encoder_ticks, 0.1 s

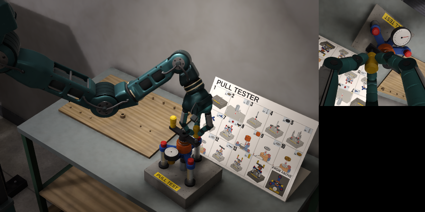R joints 46 48 77 -28 -94 -143, 434 -439 274, 0 0 -100, 5 100 0, 14, tips 0 -16 152, 13 7 152, -14 8 152. Torso joints 834. Base. Camera -565 -1063 1271, 63 49 -61, 61 -80 -1
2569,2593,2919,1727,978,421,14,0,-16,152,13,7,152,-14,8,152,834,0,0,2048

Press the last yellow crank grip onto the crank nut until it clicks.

2569,2582,2912,1727,997,431,0,0,7,139,-15,-9,131,13,-8,132,834,0,0,2048
